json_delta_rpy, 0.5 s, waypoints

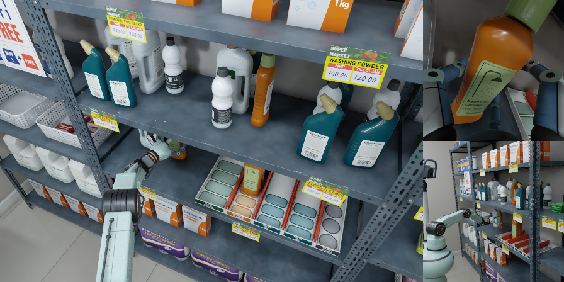R 811 295 150, 98 -20 1, -20 -98 -2, 91, tips 0 -54 146, 44 30 146, -44 31 147. Base. Camera -43 -255 1071, 66 30 -69, 41 -91 0

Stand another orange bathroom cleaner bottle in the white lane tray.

{"arm": {"position": {"x": -19.9, "y": -51.4, "z": 13.3}, "rotation": {"roll": -0.1, "pitch": 0.6, "yaw": -0.2}, "grip": 0.54, "thumb": {"thumb_x": 0.0, "thumb_y": 31.9, "thumb_z": -6.0}, "index": {"index_x": -11.9, "index_y": -24.0, "index_z": -3.0}, "middle": {"middle_x": 10.7, "middle_y": -16.3, "middle_z": -1.5}}, "base": {"forward": 0.0, "left": -0.2, "turn_left": 0.0}}
